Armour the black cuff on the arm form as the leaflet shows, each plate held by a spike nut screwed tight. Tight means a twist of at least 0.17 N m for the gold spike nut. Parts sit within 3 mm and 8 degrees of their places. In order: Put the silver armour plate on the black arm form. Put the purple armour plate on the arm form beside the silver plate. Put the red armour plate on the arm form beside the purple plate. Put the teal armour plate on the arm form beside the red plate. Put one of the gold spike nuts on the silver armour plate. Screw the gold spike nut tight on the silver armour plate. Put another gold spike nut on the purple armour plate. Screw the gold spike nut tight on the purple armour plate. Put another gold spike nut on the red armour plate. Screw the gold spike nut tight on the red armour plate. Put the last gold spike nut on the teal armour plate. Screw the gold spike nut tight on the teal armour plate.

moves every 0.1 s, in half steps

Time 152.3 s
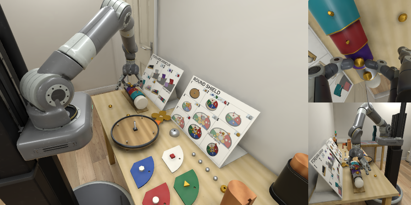C532 R460635523496600500400496501023t500475657i530600674m500522659r470595677e463512440

hold
R500498500500470500500
R500498500500438500500
R501500498500420500500i500508495m500501500r500510495
R501500498500414500500i500514491m500502500r500517491
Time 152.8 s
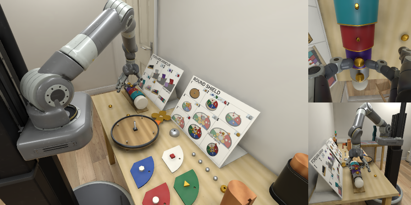C532 R460635523497600499408496462024t500474657i530601674m500522659r470596676e465514440

R501500498500420500500t500499501i500515490r500517490
R500500500500432500500i500515489m500502501r500515490
R500500500500448500500i500512491r500512491
R500500500500466500500i500508493r500511491
R500500500500484500500i500504496
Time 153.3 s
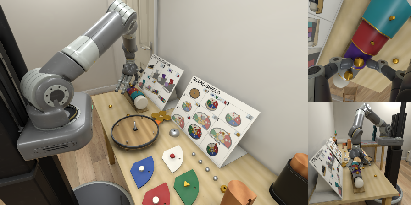C532 R460635523498600497446496416028t500473658i530623659m500524660r470621660e467516440

Ri500502498r500504496
Rr500502498
hold
Rt500504500m500496500r500501499
Rt500505500m500495500
Rm500495500
Rt500499500m500495500
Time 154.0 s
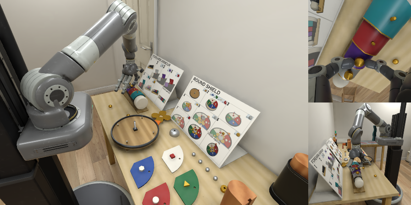C532 R460635523498600497446496416022t500476658i530625657m500520661r470624657e467516440

Rt500501499i500499501m500495498r500499501
Rt500507496i500494505m500487493r500495504
Rt500513493i500493506m500480488r500493506
Rt500513493i500492506m500480488r500492506
Rt500514493i500492506m500479488r500492506
Ri500492506r500492506
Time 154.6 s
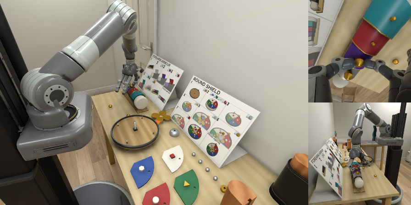C532 R460635523498600497446496416018t500478657i530615665m500519659r470615664e467516440

Ri500492505r500492505
Ri500492505m500478488r500492505
Ri500492505r500492505
Ri500492505r500492504
R500502500500508500500i500492505r500492504
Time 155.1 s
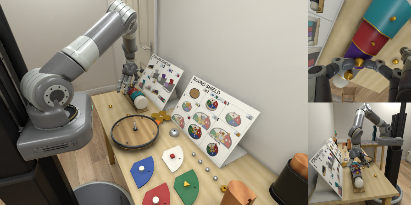C532 R460635523498600497445496417018t500478657i530602673m500519659r470602672e467516440

R501506498500516500500i500493504r500493504
R501508498500528500500
R501510498500538500500t500513494r500495503
R498510499500540500500
R498510499500540500500
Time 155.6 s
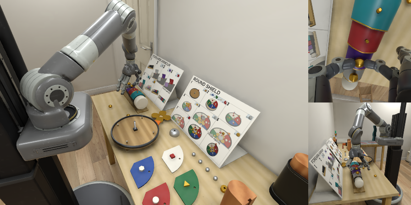C532 R460635523497600499423497436017t500478656i530597676m500519659r470595676e466515440

R498510499497542501500
R500510500497542501500
R500510500500542500500
R501510498500542500500
R502510496497544501500
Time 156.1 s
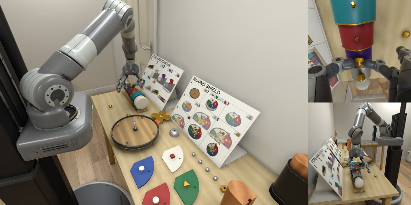C532 R460635524497600500405497470017t500478656i530597676m500519659r470595676e464514440

R502510495497544501500
R501510494500542500500
R501510494500540500500
R501510492499526502500
R501510494
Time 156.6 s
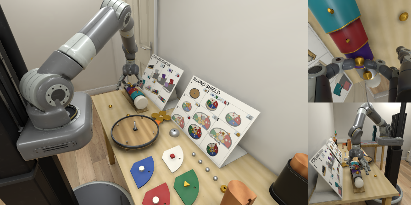C532 R460635524497600501400497500017t500478656i530597676m500519659r470595676e462512441

hold
hold
R501506494t500506498m500488495
R501500494t500501500m500499500
R501500494t500498500m500501500
R501500494t500497500m500502500
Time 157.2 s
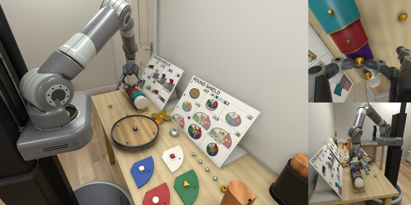C532 R460635524496600500400496501020t500477657i530597676m500521660r470595676e462512440

Rt500497500m500502499
hold
hold
hold
R500500500500470500500
R500500500500436500500
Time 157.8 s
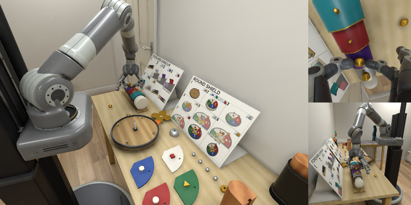C532 R460635523496600500401496485025t500475657i530597676m500522659r470595676e463512440

R501500498500420500500i500511494m500501500r500512494
R501498498500416500500t500499501i500516490m500502501r500519489
R501500498500420500500i500516490r500519489
R500500500500430500500i500515490r500516489
R500500500500448500500i500512491r500512491
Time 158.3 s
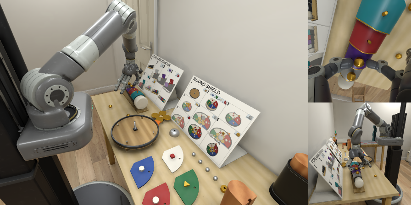C532 R460635523497600497437496422027t500474657i530617663m500524660r470617663e467515440

R500500500501466498500i500509493r500508493
R500500500501484498500i500505495r500505495
R498500499500496500500i500503497r500503497
hold
hold
Rt500504500m500496500
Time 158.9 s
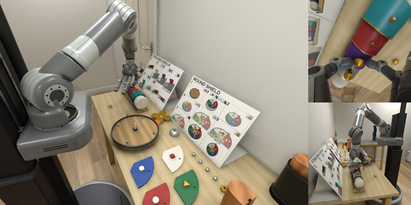C532 R460635523498600497446496416027t500474657i530620661m500524660r470624657e467516440

Rt500505500m500495500
Rm500495500
Rt500499500m500495500
Rt500503498i500503498m500493496r500498502
R500500500t500509495i500499501m500485491r500495504
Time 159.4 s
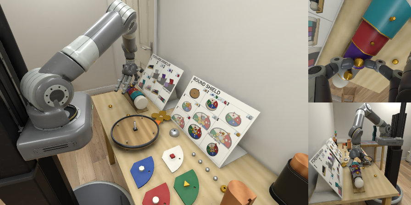C532 R460635523498600497446496416020t500475658i530621660m500519660r470624658e467516440

Rt500514492i500495504m500479487r500493506
Ri500492506m500480489r500492506
R500498500t500514494i500492506m500479489r500492506
Ri500492506r500492506
Ri500492505r500492505
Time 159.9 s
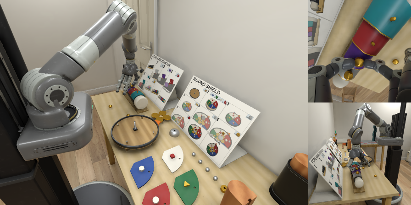C532 R460635523498600497446497416018t500478657i530611668m500519659r470612667e467516440

R500500500500502500500i500493505r500492505
R500502500500508500500r500492505
R500504500500516500500i500496502r500492505
R500508500500526500500i500501499r500492504
R501510498500534500500i500501499r500491504
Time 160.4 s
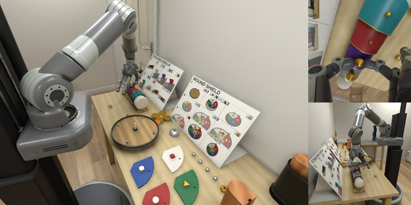C532 R460635523498600498436497423017t500478657i530604672m500519659r470601673e467516440

R501508498500530500500i500498501
R499508502500520500500
R497510501499516502500
R497508501499514502500i500497502r500499501
R502502501500496500500
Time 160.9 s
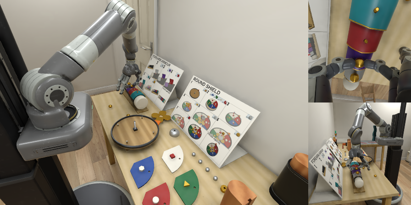C532 R460635523497600498423497436017t500478656i530602674m500519659r470595676e466515440

R502502501
Rt500512494i500500499
hold
Ri500500499
R499502502t500508496i500499501m500484492
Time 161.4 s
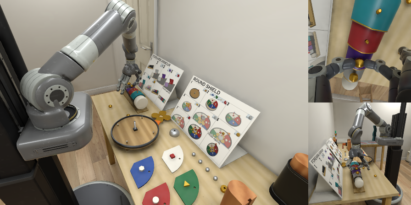C532 R460635523497600498425497434017t500478657i530601673m500519659r470594676e467515440

R498498499498502499500t500502499i500499501m500495498
R498494499t500499500i500500501m500501500
R498494499498500499500t500498500m500502500
Rt500497500m500503500
Rt500497500m500503500
